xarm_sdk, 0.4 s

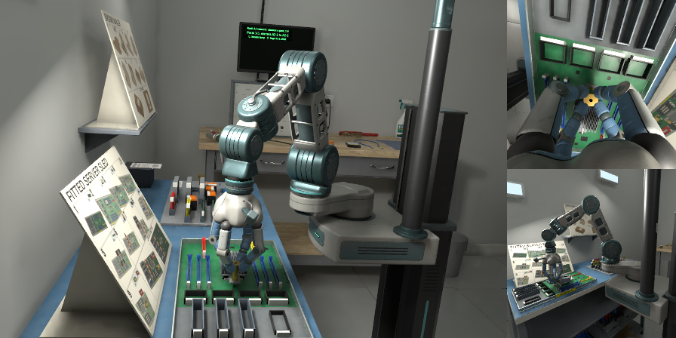R 426 355 66, -1 0 -100, 83 -56 -1, 18, tips 0 -19 157, 18 0 157, 0 18 157, -20 0 157. Base. Camera 513 1277 486, -12 -97 -22, -99 11 7
arm.set_servo_cartesian([425.9, 355.4, 66.4, -179.6, 0.5, 56.2])
arm.set_gripper_position(97)
arm.move_thumb(0.0, -19.2, 157.1)
arm.move_index(17.8, 0.0, 157.0)
arm.move_middle(0.0, 18.1, 157.0)
arm.move_ring(-19.5, 0.0, 157.2)
base.move(0.0, 0.0, 0.0)

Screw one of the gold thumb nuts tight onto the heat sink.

arm.set_servo_cartesian([425.6, 355.5, 66.4, -179.6, 0.5, 56.3])
arm.set_gripper_position(137)
arm.move_thumb(0.0, -23.7, 157.0)
arm.move_index(22.4, 0.0, 157.3)
arm.move_middle(0.0, 23.0, 157.3)
arm.move_ring(-24.2, 0.0, 157.4)
base.move(0.2, 0.0, 0.0)
